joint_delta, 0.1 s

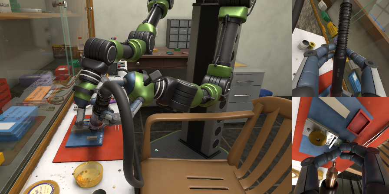R joints -34 52 47 -8 -62 -150, 680 197 21, -10 16 -98, -98 -16 7, 0, tips 0 -7 129, 12 6 130, -12 5 130. L joints 18 10 99 101 -34 45, 732 348 165, 98 17 -13, 21 -66 72, 20, tips 0 19 145, 12 -17 145, -12 -19 145. Torso joints 443. Base. Camera 891 711 348, -56 -74 -38, -80 60 2

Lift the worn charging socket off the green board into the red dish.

Rt500501499i500499500m500500500 L501501499501497498485t500471486i500521491m500528486 B500500500
